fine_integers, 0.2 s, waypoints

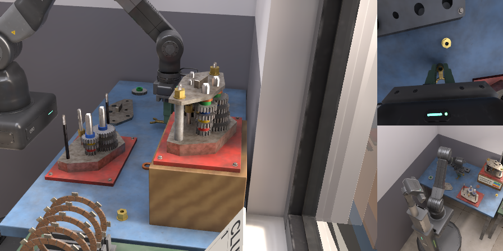R 565 27 36, 0 0 -100, -11 -99 0, 17. Base. Camera 748 -1104 566, -10 90 -44, 99 12 3
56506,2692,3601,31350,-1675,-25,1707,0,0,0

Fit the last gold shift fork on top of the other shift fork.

55826,-305,7547,31337,1838,-17,0,14,16,-5
